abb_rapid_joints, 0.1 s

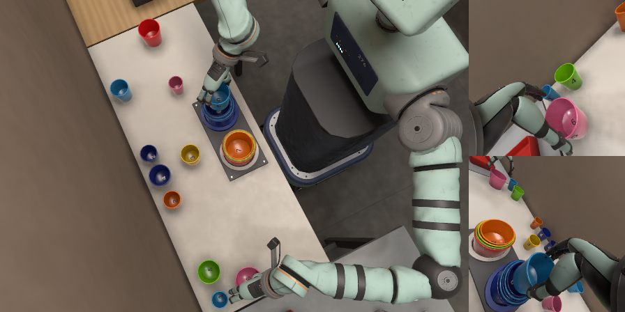R joints 116 68 -97 136 -138 71 -114, 435 -96 173, 0 0 -100, 94 34 0, 59, tips 13 1 105, 18 73 105, 3 73 105. L joints 51 78 -42 100 78 -68 61, 575 377 88, 0 0 -100, -100 -6 0, 81, tips 12 12 103, 18 -90 104, 3 -91 104. Torso joints 200. Base. Camera 546 258 1050, -9 -20 -98, -90 44 -1
T_ROB_R: MoveAbsJ [115.6,67.7,-97.1,135.8,-138.0,70.6,-114.5], vmax, fine, tool0;
T_ROB_R: g_MoveTo 59.2;
T_ROB_R: Set_thumb [12.7,1.3,104.6];
T_ROB_R: Set_index [17.9,73.1,105.4];
T_ROB_R: Set_middle [3.3,73.2,104.9];
T_ROB_L: MoveAbsJ [50.8,78.2,-41.8,99.6,78.3,-68.0,60.5], vmax, fine, tool0;
T_ROB_L: g_MoveTo 80.6;
T_ROB_L: Set_thumb [12.3,11.6,102.8];
T_ROB_L: Set_index [18.0,-90.3,103.5];
T_ROB_L: Set_middle [3.0,-90.7,104.5];
Set_torso [199.9];
Set_base [0.0,0.0,0.0];

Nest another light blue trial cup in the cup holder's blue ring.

T_ROB_R: MoveAbsJ [115.5,67.9,-97.2,135.8,-138.1,70.5,-114.6], vmax, fine, tool0;
T_ROB_R: g_MoveTo 44.5;
T_ROB_R: Set_thumb [13.1,13.0,105.3];
T_ROB_R: Set_index [17.0,65.8,105.4];
T_ROB_R: Set_middle [3.5,69.5,104.4];
T_ROB_L: MoveAbsJ [50.9,78.1,-41.8,99.7,78.2,-68.2,60.8], vmax, fine, tool0;
T_ROB_L: Set_thumb [12.4,11.7,102.9];
T_ROB_L: Set_index [17.9,-90.5,103.8];
T_ROB_L: Set_middle [3.1,-90.9,104.4];
Set_base [-0.1,0.0,0.0];
